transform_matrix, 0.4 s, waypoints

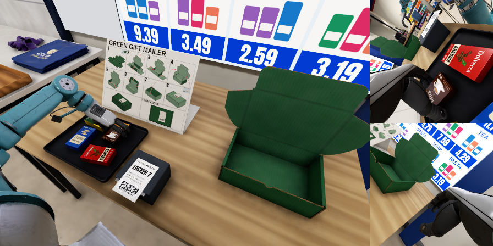R 478 -339 145, 31 14 -94, 85 40 34, 42, tips 15 18 124, 21 75 126, 4 75 125. L 404 535 31, 25 6 -97, -25 97 0, 76, tips 15 -1 125, 21 -92 125, 4 -92 125. Base. Head 34 45. Camera 166 46 542, 59 40 -70, 56 -83 0
right matrix: -0.422 0.851 0.313 0.478 0.907 0.397 0.143 -0.339 -0.003 0.344 -0.939 0.145; gripper: 0.042; thumb: 0.015 0.018 0.124; index: 0.021 0.075 0.126; middle: 0.004 0.075 0.125
left matrix: -0.936 -0.246 0.253 0.404 -0.238 0.969 0.063 0.535 -0.260 -0.001 -0.966 0.031; gripper: 0.076; thumb: 0.015 -0.001 0.125; index: 0.021 -0.092 0.125; middle: 0.004 -0.092 0.125
base: 0.000 0.000 0.000
head: 0.598 0.781

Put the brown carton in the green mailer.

right matrix: -0.422 0.851 0.313 0.478 0.907 0.397 0.143 -0.339 -0.003 0.345 -0.939 0.144; index: 0.021 0.075 0.125
left matrix: -0.936 -0.247 0.252 0.404 -0.238 0.969 0.064 0.535 -0.260 0.000 -0.966 0.025; index: 0.021 -0.093 0.125; middle: 0.004 -0.093 0.125
head: 0.596 0.781
